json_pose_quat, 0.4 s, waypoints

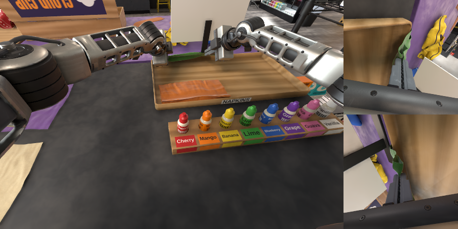R 708 -250 77, 73 26 -64, -66 0 -75, 2. L 708 -66 75, 73 -26 -63, 65 -1 76, 2. Base. Head -8 48. Camera 118 -11 366, 66 -9 -74, -14 -99 0
{"right": {"position": [0.708, -0.250, 0.077], "rotation": [0.374, -0.675, 0.601, -0.205], "gripper": 0.002}, "left": {"position": [0.708, -0.066, 0.075], "rotation": [0.376, 0.679, 0.595, 0.207], "gripper": 0.002}, "base": [0.000, 0.000, 0.000], "head": [-0.138, 0.837]}

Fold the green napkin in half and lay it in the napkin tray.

{"right": {"position": [0.699, -0.250, 0.070], "rotation": [0.362, -0.680, 0.608, -0.193], "gripper": 0.000}, "left": {"position": [0.699, -0.066, 0.067], "rotation": [0.365, 0.683, 0.603, 0.192], "gripper": 0.000}, "head": [-0.141, 0.835]}
